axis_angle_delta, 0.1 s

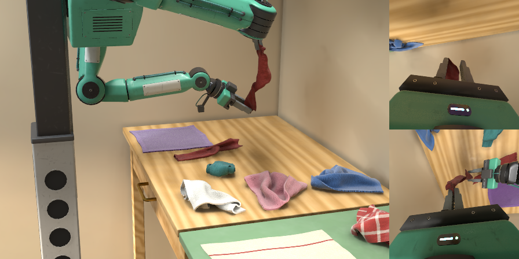R 596 102 533, 21 -15 -97, -97 13 -23, 3. L 563 111 312, 84 -7 -53, 24 94 26, 31. Base. Camera -136 -1748 846, 25 92 -30, 97 -26 0

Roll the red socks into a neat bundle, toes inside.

right rotation: 0.22 -0.21 -0.95 0.1; gripper: 0.4
left position: -0.9 0.1 0.7; rotation: 0.21 -0.98 0.00 0.4; gripper: 3.5
base: 0.0 0.0 0.0
